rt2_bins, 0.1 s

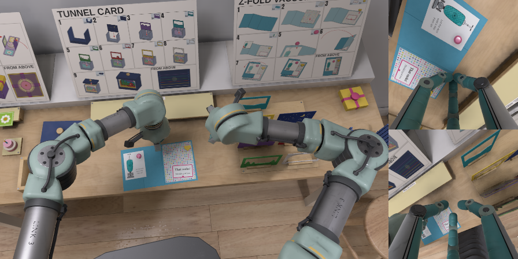R 502 -249 177, 41 -2 -91, -85 -37 -37, 21, tips 0 -19 147, 16 9 146, -16 9 146. L 542 -64 43, -1 1 -100, 55 84 0, 3, tips 0 9 146, 8 -5 146, -8 -5 146. Base. Camera 127 -97 1081, 38 -8 -92, -21 -98 0

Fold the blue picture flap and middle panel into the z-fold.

0 128 128 128 128 128 128 216 128 128 128 128 128 128 128 128 128 128 128 128 128 128 128 250 128 128 128 128 128 128 128 128 128 128 128 128
